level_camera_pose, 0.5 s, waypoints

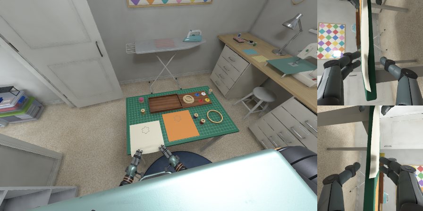R 25 819 211, -65 19 73, -13 -98 14, 44, tips 0 -32 145, 12 29 146, -12 29 146. L -135 818 180, 31 19 93, -6 98 -18, 44, tips 0 32 145, 12 -29 146, -12 -29 146. Base. Head -12 53. Camera 1587, 0 80 60, 100 0 0
R506705303435519573487402514044t500500500i500500500m500500500 L466705295531519593494598482044t500500500i500500500m500500500 B500500500 E500500

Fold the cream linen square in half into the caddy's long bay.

R507705303435519573487402514046i500502500m500501500 L467705295531519593494598482046i500499500m500499500 E501500
